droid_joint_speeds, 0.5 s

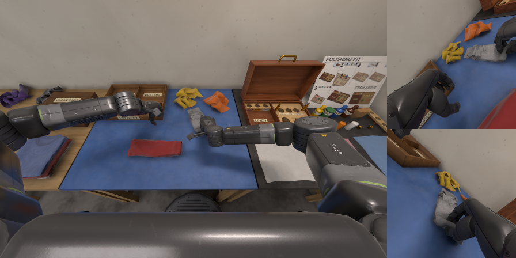R joints 65 29 -104 101 4 -64 96, 495 -53 21, 27 4 -96, 95 13 28, 8, tips 14 31 125, 21 54 126, 4 54 126, -13 51 122, -28 54 109. L joints 79 53 -98 109 48 -51 54, 489 186 112, 0 0 -100, -95 31 0, 40, tips 15 -20 124, 21 -74 126, 4 -74 125, -13 -74 121, -27 -77 109. Torso joints 362. Base. Head 0 54. Camera 66 1 624, 58 0 -82, 0 -100 0

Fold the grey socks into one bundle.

[-0.01, 0.00, 0.00, 0.00, -0.04, -0.02, 0.01, 1.00, 0.004, 0.036, -0.012, -0.001, -0.018, -0.006, 0.001, -0.010, -0.004, 0.000, -0.003, 0.000, -0.001, -0.005, 0.000, 0.00, 0.00, 0.00, 0.00, 0.00, 0.00, 0.00, 0.59, 0.000, 0.000, 0.000, 0.000, 0.000, 0.000, 0.000, 0.000, 0.000, 0.000, 0.000, 0.000, 0.000, 0.000, 0.000, 0.000, 0.000, 0.000, 0.000, 0.00, 0.00]
